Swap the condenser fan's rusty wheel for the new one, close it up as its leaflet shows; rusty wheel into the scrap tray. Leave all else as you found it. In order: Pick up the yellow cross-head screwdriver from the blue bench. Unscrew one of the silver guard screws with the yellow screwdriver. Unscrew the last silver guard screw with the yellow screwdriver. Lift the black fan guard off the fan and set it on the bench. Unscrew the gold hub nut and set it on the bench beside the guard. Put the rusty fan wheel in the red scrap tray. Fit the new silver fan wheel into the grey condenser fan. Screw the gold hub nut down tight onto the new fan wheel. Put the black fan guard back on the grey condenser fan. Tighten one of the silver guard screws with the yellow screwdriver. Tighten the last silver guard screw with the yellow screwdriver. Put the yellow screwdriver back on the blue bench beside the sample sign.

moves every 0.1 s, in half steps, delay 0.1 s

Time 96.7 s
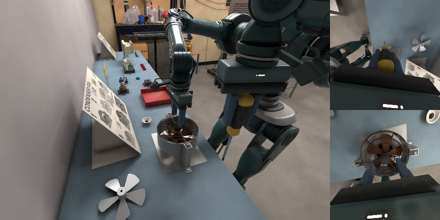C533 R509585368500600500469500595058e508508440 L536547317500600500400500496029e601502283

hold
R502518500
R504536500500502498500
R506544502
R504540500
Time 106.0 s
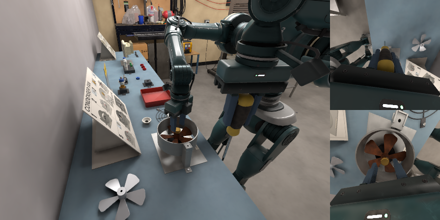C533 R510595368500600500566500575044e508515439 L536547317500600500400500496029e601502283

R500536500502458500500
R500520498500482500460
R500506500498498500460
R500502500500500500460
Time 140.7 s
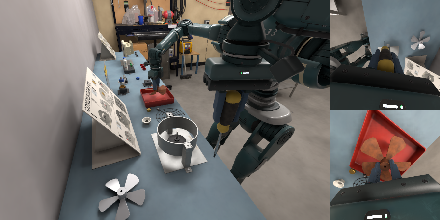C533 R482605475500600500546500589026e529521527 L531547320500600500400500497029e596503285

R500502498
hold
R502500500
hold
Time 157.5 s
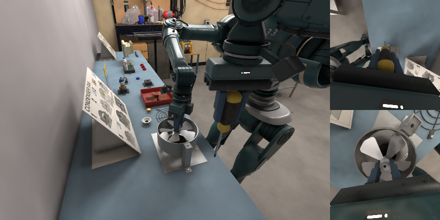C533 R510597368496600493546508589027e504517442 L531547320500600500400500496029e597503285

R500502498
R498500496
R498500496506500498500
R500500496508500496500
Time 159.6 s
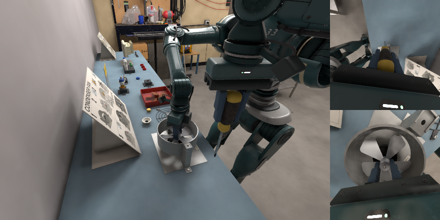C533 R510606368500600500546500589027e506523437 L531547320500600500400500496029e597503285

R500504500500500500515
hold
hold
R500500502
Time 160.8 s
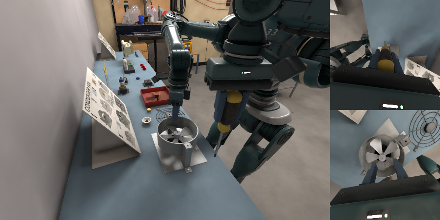C533 R507582374499600500508500600046e504511445 L531547320500600500400500496029e597503285

R450474595502390498500
R448486599502388500500
R448496599502390500500
R446506601502388500500
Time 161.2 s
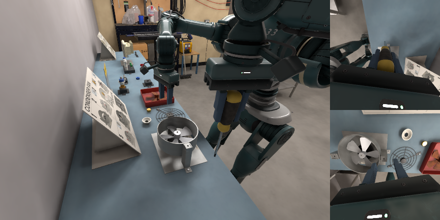C533 R496577393500600500436500577046e501510465 L531547320500600500400500496029e597503285

R448516599502388498500e508516586
R450524597502390498500e512518578
R450534595502388500500e516522576
R452546593502388500500e518526570
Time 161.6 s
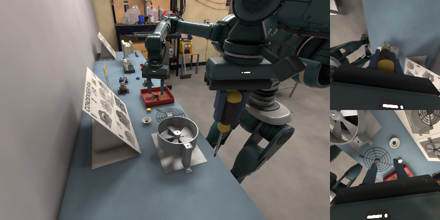C533 R485580414500600500400500508046e502513484 L531547320500600500400500496029e597503285

R456558587502388500500
R460570577502388498500
R467584565502388498500
R475592547500392500500
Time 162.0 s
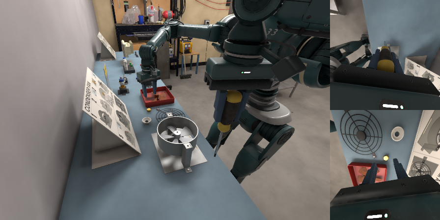C533 R476593431500600500425500434046e506520496 L531547320500600500400500496029e597503285

R485590530500406500500
R492574514500432500500
R498550502500462500500
R500528500500484502500
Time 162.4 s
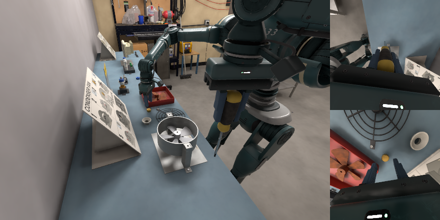C533 R473610436500600500475500403046e507528498 L531547320500600500400500496029e597503285

R500512500
R500504500500500500500
hold
hold
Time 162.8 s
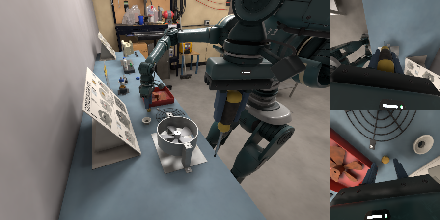C533 R473613436500600500478500402046e506530498 L531547320500600500400500496029e597503285

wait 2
R498516498500486500500e496502490
R496532498500474500500e496508488
R498540500500468500500
R500536502500472500500
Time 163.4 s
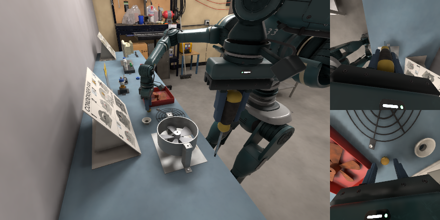C533 R473616436500600500487500401046e506531496 L531547320500600500400500496029e597503285

R500524500500484500500
R498514500
R500506500
hold
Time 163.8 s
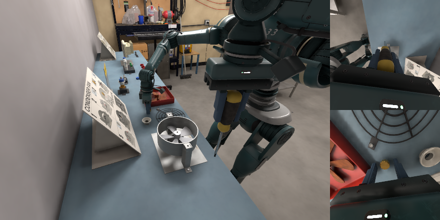C533 R473622436500600500500500400046e506534495 L531547320500600500400500496029e597503285

hold
R500500500
R500500500500500500460
R500500500500500500460
R500500500500500500460
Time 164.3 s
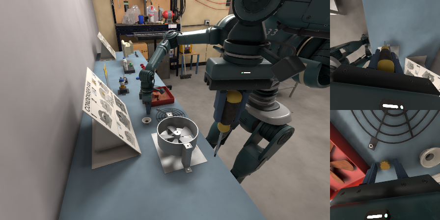C533 R473622436500600500500500400042e506534495 L531547320500600500400500496029e597503285

R500500500500500500466
hold
hold
hold
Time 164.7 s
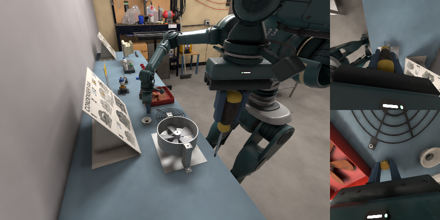C533 R473622436500600500500500400024e506534495 L531547320500600500400500496029e597503285

hold
R500472500500498500500
R500438498500494500500
R504404490500482500500
R512388480500468500500
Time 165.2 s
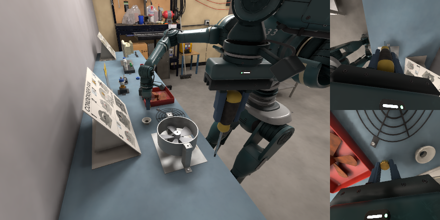C533 R473614436500600500504500400024e506531496 L531547320500600500400500496029e597503285

R519384464500460500500
R529392447502458500500e492450478
R538406427502460500500e485452456
R544418415500460498500
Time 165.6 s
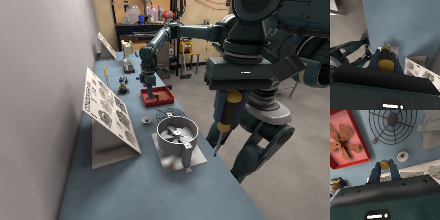C533 R478591427499600500532500405024e506521496 L531547320500600500400500497029e597503285

R552434405500458498500
R554448399500458500500
R558464393500460500500
R560474389500460500500
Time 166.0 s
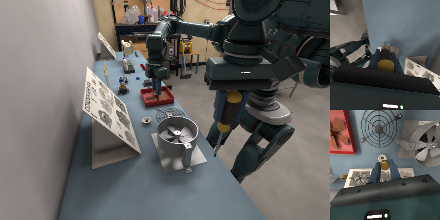C533 R489578407499600500558501419024e502514483 L531547320500600500400500496029e597503285

R560488387500460500500e494492396
R560502389500458498500e502494394
R560520391500458498500e508508392
R556534397498460500500
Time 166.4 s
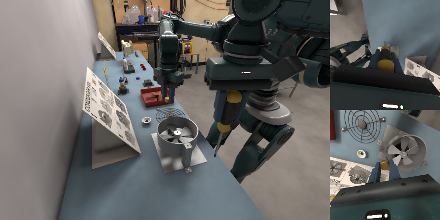C533 R502576384500600501580501440024e501512461 L531547320500600500400500496029e597503285

R546556415498462500500
R531572441498468500500
R515574470498480500500
R504564492
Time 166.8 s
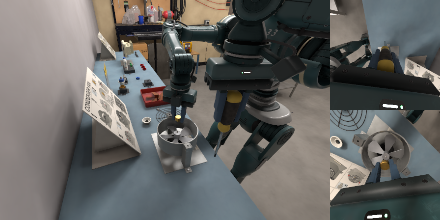C533 R510588368500600500592500462024e504519443 L531547320500600500400500496029e597503286

R498540502
R500520502500500500500
R500508500
R500504500
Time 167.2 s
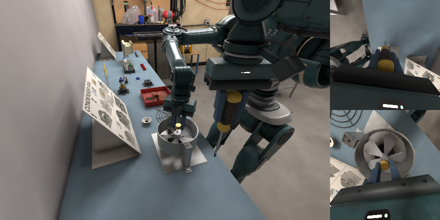C533 R511596368500600500593500463024e504524441 L531547320500600500400500497029e597503286

hold
hold
R498506500
R496512500
R496514500
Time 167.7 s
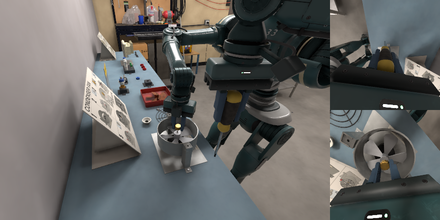C533 R510597368500600500593500463024e504525441 L531547320500600500400500496029e597503286

R498512500
R500512500
R500512500
R500508500
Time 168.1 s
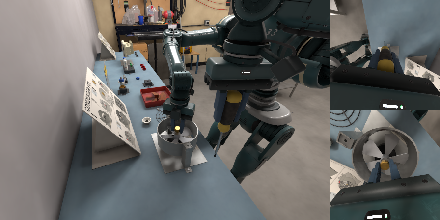C533 R510600368500600500593500463024e505526441 L531547320500600500400500496029e597503286

hold
hold
R500500500500548500500
R500500500500598500500
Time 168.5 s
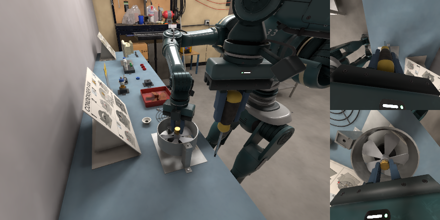C533 R510600368500600500592500461024e505527440 L531547320500600500400500496029e597503286

R500500500500620502500
R500500500498620502500
R500500500498620502500
R500500500498622500500e500494498
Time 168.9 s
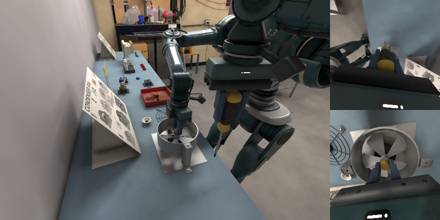C533 R510600368500600500531500405024e505527440 L531547320500600500400500496029e597503286

R500500498498622500500
R500500498498620500500
R500500498498622502500
R500500498498622502500
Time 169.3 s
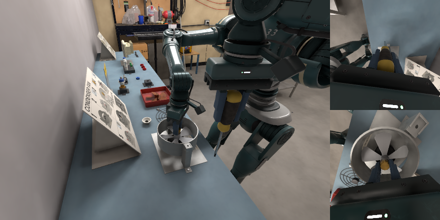C533 R510600368500600501448501415024e505526440 L531547320500600500400500497029e597503286

R500500498496622502500
R500500496496622502500
R500500496496622502500e500492500
R498500496498622502500
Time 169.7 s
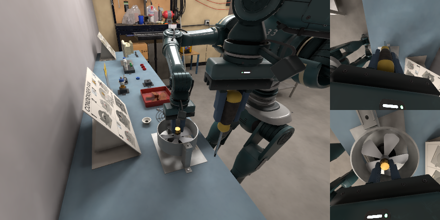C533 R510600368500600501401500486024e505526440 L531547320500600500400500497029e597503286

R498500496498622502500
R498500498498620502500
R498500498498620502500
R498500498498622502500
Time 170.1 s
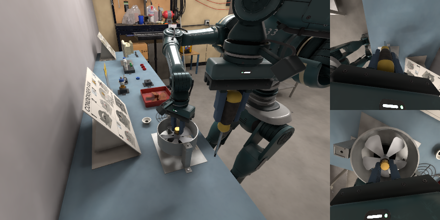C533 R510600368501600501425500566024e505525440 L531547320500600500400500496029e597503285

R498500498498624504500
R498500498498622502500e500492496
R498500498498620502500
R498500498498620502500
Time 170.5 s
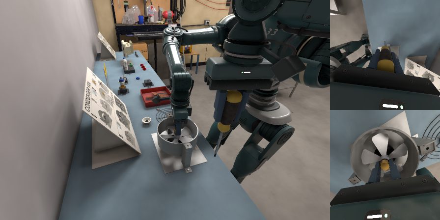C533 R510600368500600500504500600024e505524440 L531547320500600500400500496029e597503285

R498500498498620502500
R498500500498614502500
R498500500498572500500
R498500500498530500500
